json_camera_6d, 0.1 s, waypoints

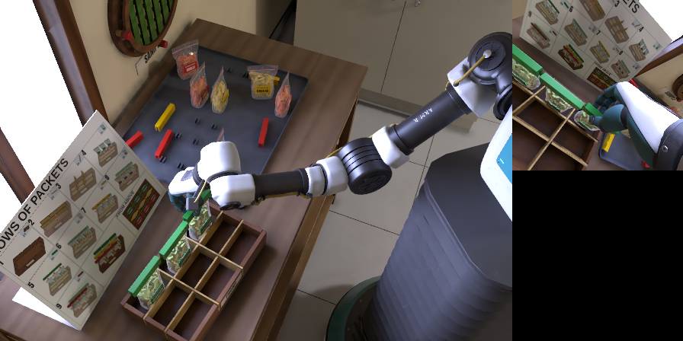R -149 93 1277, 12 64 76, -91 -24 34, 8, tips 17 37 125, 22 61 124, 4 59 122, -10 40 66, -21 39 59. Base. Camera 2044, 0 -58 -82
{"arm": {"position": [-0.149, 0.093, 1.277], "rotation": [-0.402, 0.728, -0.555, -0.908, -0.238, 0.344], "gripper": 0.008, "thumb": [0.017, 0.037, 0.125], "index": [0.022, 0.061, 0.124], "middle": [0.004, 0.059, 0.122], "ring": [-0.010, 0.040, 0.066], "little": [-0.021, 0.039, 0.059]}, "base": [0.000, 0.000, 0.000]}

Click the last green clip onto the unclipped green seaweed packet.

{"arm": {"position": [-0.149, 0.092, 1.278], "rotation": [-0.402, 0.728, -0.555, -0.908, -0.238, 0.345], "gripper": 0.000, "thumb": [0.016, 0.036, 0.125], "index": [0.022, 0.062, 0.124], "middle": [0.004, 0.059, 0.122], "ring": [-0.010, 0.040, 0.066], "little": [-0.021, 0.039, 0.059]}, "base": [0.000, 0.000, 0.001]}
